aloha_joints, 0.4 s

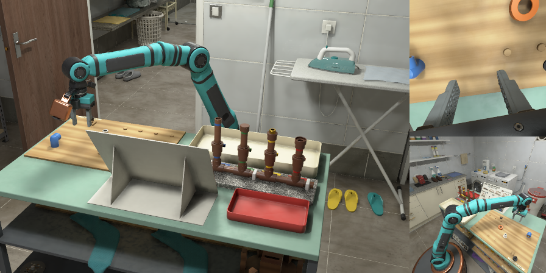R joints 7 21 69 0 90 -41, 862 -91 1000, 0 0 -100, -57 82 1, 52. Base. Camera 1664 1472 1811, -61 -65 -46, -73 68 2
[0.114, 0.366, 1.198, 0.003, 1.579, -0.724, 0.48, 0.000, 0.000, 0.000]

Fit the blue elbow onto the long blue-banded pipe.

[0.226, 0.512, 1.029, 0.007, 1.594, -0.786, 0.48, 0.000, 0.000, 0.000]
